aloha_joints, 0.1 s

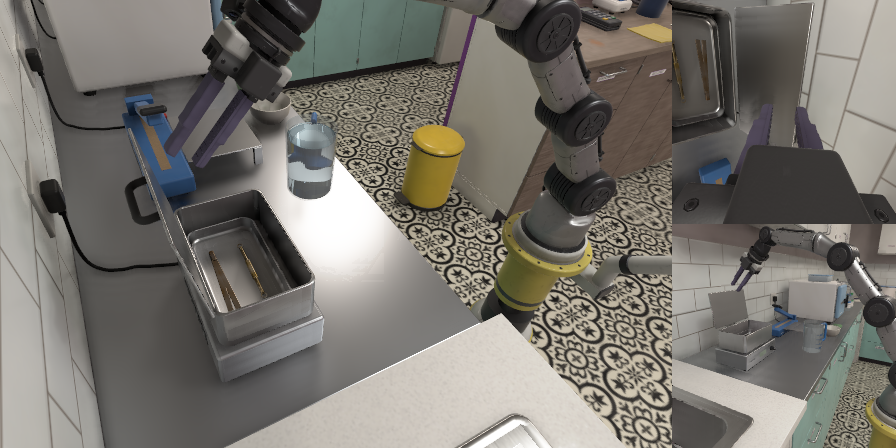R joints 11 32 2 48 8 59 -103, 654 -99 321, 65 0 -76, 76 0 65, 25. Camera 726 339 617, -39 -62 -69, -88 47 7
[0.196, 0.560, 0.036, 0.833, 0.146, 1.021, -1.795, 0.31]

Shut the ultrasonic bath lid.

[0.196, 0.560, 0.055, 0.831, 0.193, 0.860, -1.824, 0.31]
